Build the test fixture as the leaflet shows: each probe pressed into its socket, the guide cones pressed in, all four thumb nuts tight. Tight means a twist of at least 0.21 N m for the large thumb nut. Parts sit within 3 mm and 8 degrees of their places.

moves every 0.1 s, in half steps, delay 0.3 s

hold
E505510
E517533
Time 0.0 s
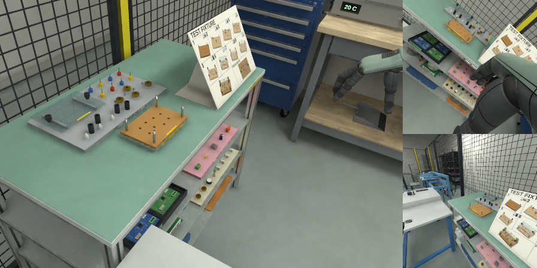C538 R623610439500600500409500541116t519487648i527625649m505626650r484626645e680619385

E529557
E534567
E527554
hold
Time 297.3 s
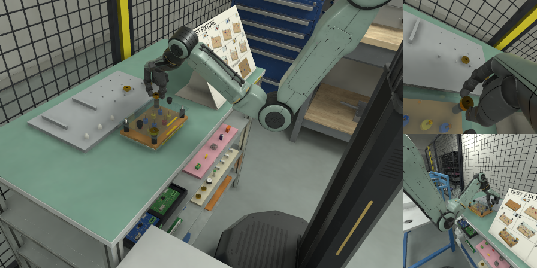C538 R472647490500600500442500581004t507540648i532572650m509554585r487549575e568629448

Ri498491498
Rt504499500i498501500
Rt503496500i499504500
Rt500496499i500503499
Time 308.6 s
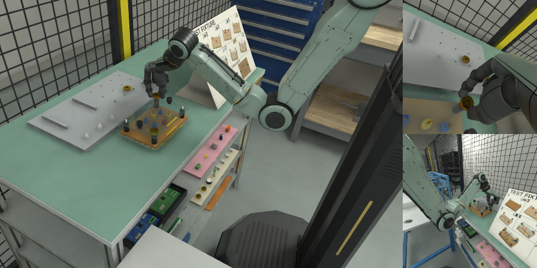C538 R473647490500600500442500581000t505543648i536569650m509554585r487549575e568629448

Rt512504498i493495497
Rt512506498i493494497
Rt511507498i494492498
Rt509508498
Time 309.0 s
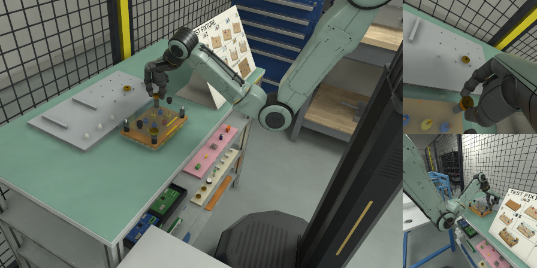C538 R473647490500600500442500581005t509539648i531573651m509554585r487549575e568629448

Rt504499500i497500500
Rt502496500i498503500
Rt501495499i499504499
Rt496497499i504502499
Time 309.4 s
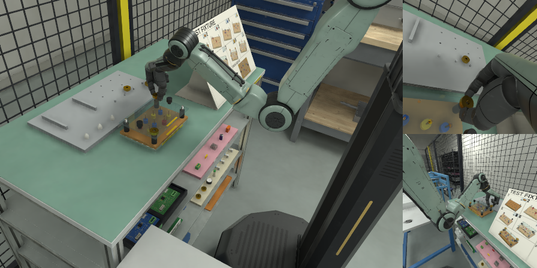C538 R473647490500600500442500581010t519536648i522577651m509554585r487549575e568629448

Rt488501500i511499500
Rt483506500i516494500
Rt484509500i514491500
Rt493509500i507491500
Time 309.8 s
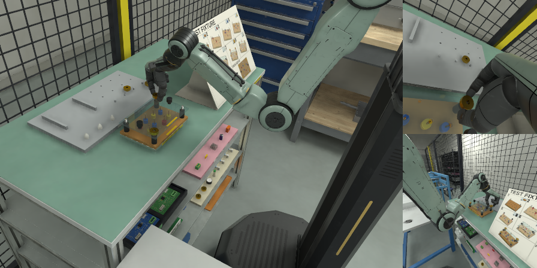C538 R473647490500600500442500581016t520532648i521580650m509554585r487549575e568629448

Rt502509500i499492499
Rt507510499i494491498
Rt509506500
hold
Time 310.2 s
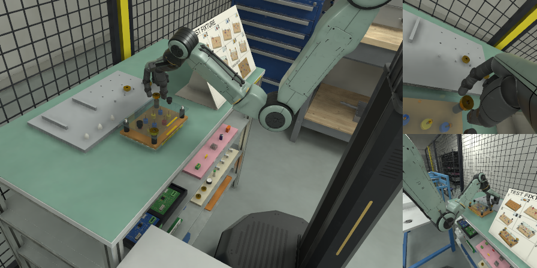C538 R473647490500600500442500581005t501539648i539572650m509554585r487549575e568629448

Rt508504500i495494498
Rt509503499i494495498
Rt511503498i493495497
Rt512504498i492495497
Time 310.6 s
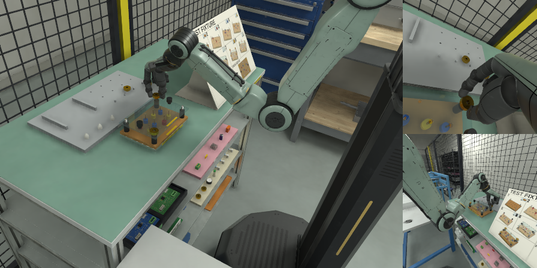C538 R473647490500600500442500581000t505543648i536570651m509554585r487549575e568629448

Rt513505498i493494497
Rt512507498i493492497
Rt510508498
Rt505500500i496499500
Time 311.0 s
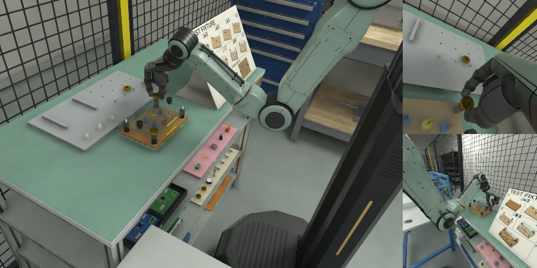C538 R472647490500600500442500581007t510538648i529574651m509554585r487549575e568629448

Rt503498500i498502500
Rt502496500i499504500
Rt499496499i502503499
Rt491499499i508500499
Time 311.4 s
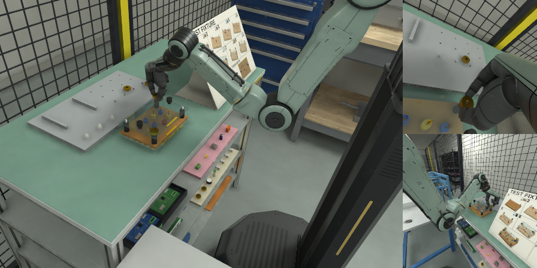C538 R473647490500600500442500581011t519535648i521577651m509554585r487549575e568629448

Rt484504500i514496500
Rt483508500i516492500
Rt489509500i510491500
Rt498509500i502491499
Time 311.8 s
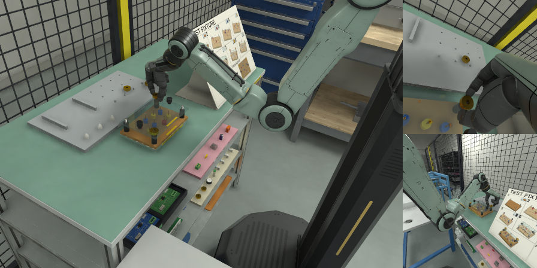C538 R473647490500600500442500581017t518532648i523580650m509554585r487549575e568629448

Rt506510499i496491498
Rt508509499i494491498
Rt508505500i495493499
Rt508504500i495494498
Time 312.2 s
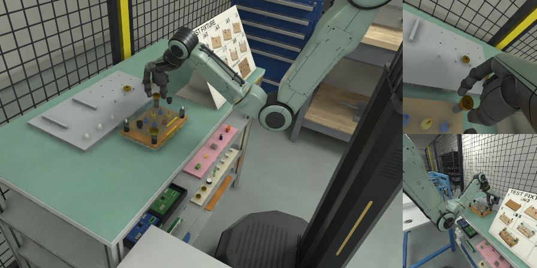C538 R473647490500600500442500581002t502541648i538570650m509554585r487549575e568629448

Rt509504499i494495497
Rt511504499i494495497
Rt512504498i493495497
Rt513505498i493494497
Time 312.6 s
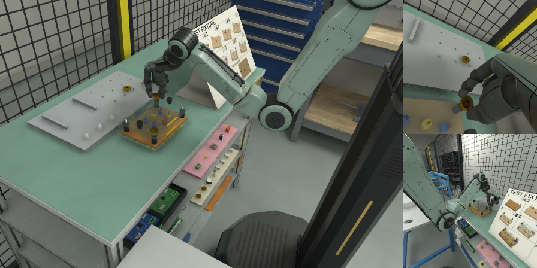C538 R473647490500600500442500581000t505542648i535570651m509554585r487549575e568629448

Rt512506498i492493498
Rt511507498i494492498
Rt509509498
Rt504499499i498500499
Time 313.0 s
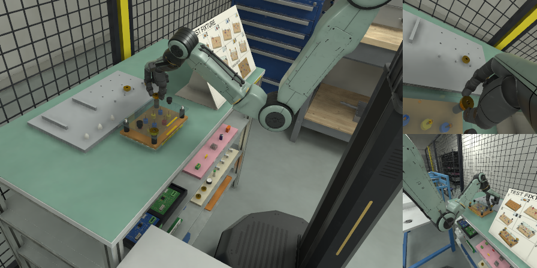C538 R473647490500600500442500581008t512538648i528575650m509554585r487549575e568629448

Rt502496499i499503499
Rt500495499i499503499
R500500500t494497500i505502500
Rt487502500i512498500
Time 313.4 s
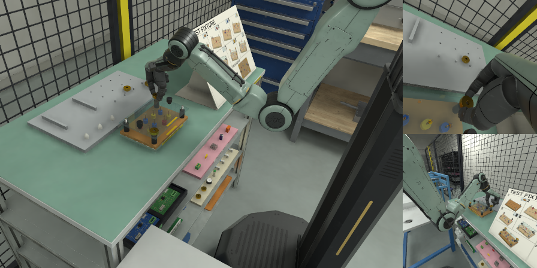C538 R473647490500600500442500581011t520535648i521577651m509554585r487549575e568629448

Rt483507500i516493500
Rt485509500i513491500
Rt494509500i505492499
Rt503510500i498491499
